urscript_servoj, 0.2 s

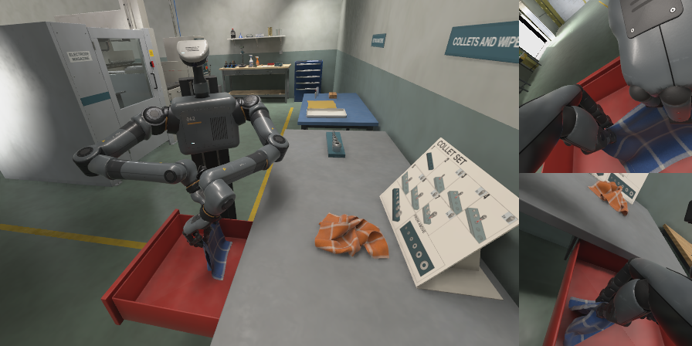R joints 48 62 -58 119 -122 57 -150, 445 -46 845, -5 -2 -100, 77 63 -5, 0, tips 15 36 124, 24 50 125, 6 51 125, -14 43 56. L joints 66 19 -59 73 92 -72 -50, 553 -105 844, 0 6 -100, 30 95 5, 0, tips 19 -36 124, 24 -51 125, 6 -48 123, -14 -43 56. Torso joints 607. Base. Camera 1195 -60 1430, -85 23 -48, 29 96 -5
servoj([0.8408, 1.0845, -1.0085, 2.0770, -2.1366, 0.9928, -2.6250]) # right
rq_move(255) # right
set_thumb([0.015, 0.036, 0.124]) # right
set_index([0.024, 0.050, 0.125]) # right
set_middle([0.006, 0.051, 0.125]) # right
set_ring([-0.014, 0.043, 0.056]) # right
servoj([1.1546, 0.3389, -1.0309, 1.2785, 1.6015, -1.2531, -0.8694]) # left
rq_move(255) # left
set_thumb([0.019, -0.036, 0.124]) # left
set_index([0.024, -0.051, 0.125]) # left
set_middle([0.006, -0.048, 0.123]) # left
set_ring([-0.014, -0.043, 0.056]) # left
set_torso([0.607])
set_base([0.000, 0.000, 0.0000])

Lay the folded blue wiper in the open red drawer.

servoj([0.7795, 1.1443, -1.0245, 2.0996, -2.1504, 0.9223, -2.6439]) # right
set_thumb([0.023, 0.078, 0.101]) # right
set_index([0.022, 0.028, 0.113]) # right
set_middle([0.006, 0.031, 0.112]) # right
set_ring([-0.013, 0.043, 0.056]) # right
servoj([1.1362, 0.2903, -1.0596, 1.2590, 1.5675, -1.2105, -0.8582]) # left
set_thumb([0.023, -0.076, 0.102]) # left
set_index([0.022, -0.027, 0.113]) # left
set_middle([0.006, -0.032, 0.113]) # left
set_ring([-0.013, -0.043, 0.056]) # left
